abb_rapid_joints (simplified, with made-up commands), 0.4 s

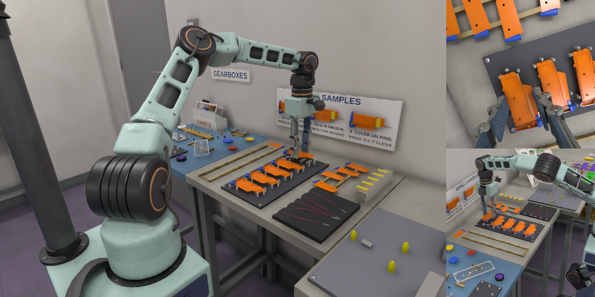R joints -35 55 -55 70 43 76 76, 631 71 45, 0 0 -100, -100 5 0, 42. Torso joints 207. Base. Camera -116 -423 423, 59 71 -38, 75 -66 -7
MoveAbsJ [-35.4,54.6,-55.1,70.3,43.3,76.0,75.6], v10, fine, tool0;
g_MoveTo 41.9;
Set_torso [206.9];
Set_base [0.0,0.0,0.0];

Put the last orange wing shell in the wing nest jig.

MoveAbsJ [-35.6,55.8,-54.5,71.1,43.7,74.1,76.1], v50, fine, tool0;
g_MoveTo 40.0;
Set_base [-0.2,0.2,0.0];
